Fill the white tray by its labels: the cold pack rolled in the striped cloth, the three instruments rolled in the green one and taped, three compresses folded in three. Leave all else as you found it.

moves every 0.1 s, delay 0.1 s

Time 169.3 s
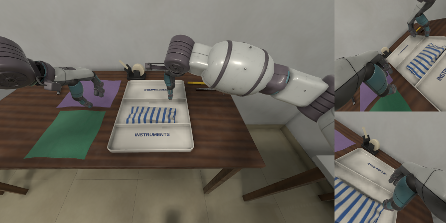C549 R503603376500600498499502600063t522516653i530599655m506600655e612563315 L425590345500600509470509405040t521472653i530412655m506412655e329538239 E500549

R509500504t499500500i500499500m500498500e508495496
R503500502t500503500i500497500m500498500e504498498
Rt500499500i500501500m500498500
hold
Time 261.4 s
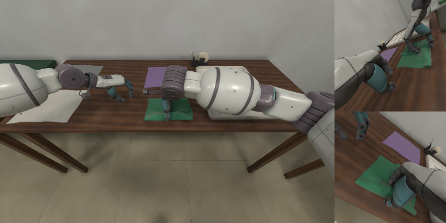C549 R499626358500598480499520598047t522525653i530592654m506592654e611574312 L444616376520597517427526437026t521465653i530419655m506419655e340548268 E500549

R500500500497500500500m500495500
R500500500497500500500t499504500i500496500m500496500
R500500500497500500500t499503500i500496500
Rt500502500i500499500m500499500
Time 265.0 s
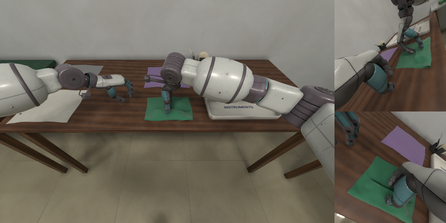C549 R499625367500595468499532595036t521530653i530586654m506586654e606572316 L444616376520597517427526437026t521465653i530419655m506419655e340548268 E500549

hold
R500498498502500500500t500499500i500502500m500501500
R501497496503500500500t500498500m500502500
R501496494505500500500t500496500i500504500m500504500
R501495493506500500500t500498500i500502500m500502500
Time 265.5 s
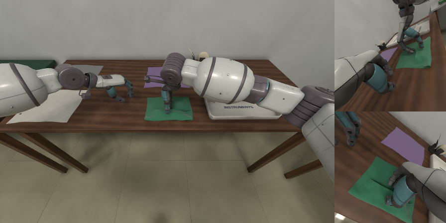C549 R499624366500595470499530595038t521529653i530587654m506587655e607572315 L444616376520596517427526437026t521465653i530419655m506419655e340548268 E500549

R500495491507500500500t501496500i500504500m500504500
R501496490508500500500t501498500i500502500m500501500
R501498490508500500500t500495500i500504500m500504500
R501500489508500500500t500498500i500501500m500501500
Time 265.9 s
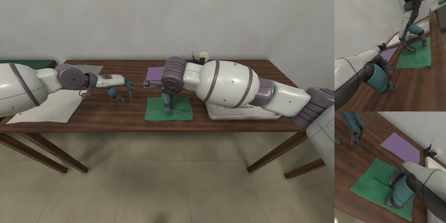C549 R499623364500598478499522598045t521526653i530591654m506591655e610572314 L444616376520596517427526437026t521465653i530419655m506419655e340548268 E500549

R500501489508500500500t500496500i500504500m500504500
R499501489508500500500t500499500i500501500m500501500e505500497
R500501491507500500500t500496500i500504500m500505500
R500502493507500500500t500493500i500507500m500507500
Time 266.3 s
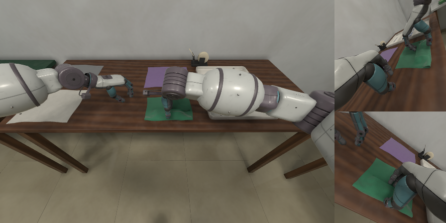C549 R499623360500600492499508600052t521522653i530594654m506594655e612573312 L444616376520596517427526437026t521465653i530419655m506419655e340548268 E500549

R500507495507500500500t500492500i500508500m500507500
R500510496507500500500t500499500i499500500m500499500
R500512498506500500500t500499500i500501500m500501500
R500509499504500500500t500498500i500502500m500502500
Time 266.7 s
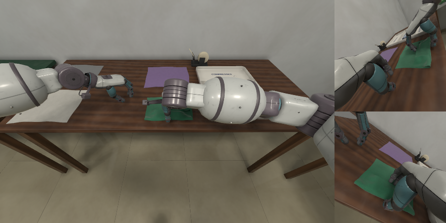C549 R499624358500600501499499600065t521515653i530601654m506601655e614575310 L444616376520596517427526437026t521465653i530419655m506419655e340548268 E500549

hold
R500502500i500502500
hold
Rt500498500
Rt500501500i500498500m500498500
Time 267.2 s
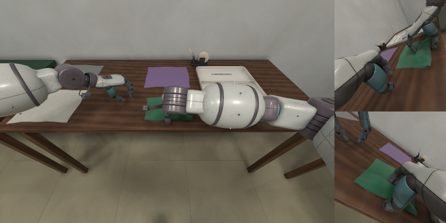C549 R500627358500600506499494600067t521515653i530602654m506602655e614577309 L444616376520596517427526437026t521465653i530419655m506419655e340548268 E500549

Rt500504500m500499500
R500502500501500500500t501507500i500496500m500498500
Rt501510500i500495500m500497500
R500502500t501507500i500496500
Rt500509499i500495499m500496499
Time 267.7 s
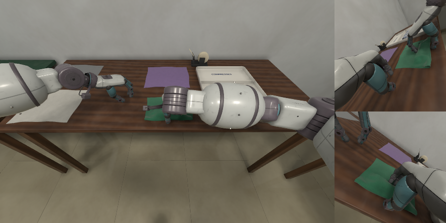C549 R500627358500600506499494600060t521519653i530599654m506600655e614577309 L444616376520596517427526437026t521465653i530419655m506419655e340548268 E500549

Rt500505500i500497500
R500502501501500500500t500508500i500496500m500496500
Rt500507499i500496500m500496500
R500503500t500507499i500495500m500496500
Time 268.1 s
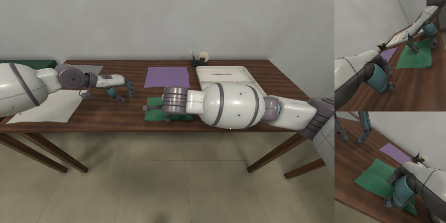C549 R499627358500600506499494600050t522525653i530594654m506596654e614577309 L444616376520596517427526437026t521465653i530419655m506419655e340548268 E500549

R500503500501500500500t500507499i500495500m500496500
Ri500495499
Rt501507499i500494499m500497499
Ri500494499m500496499
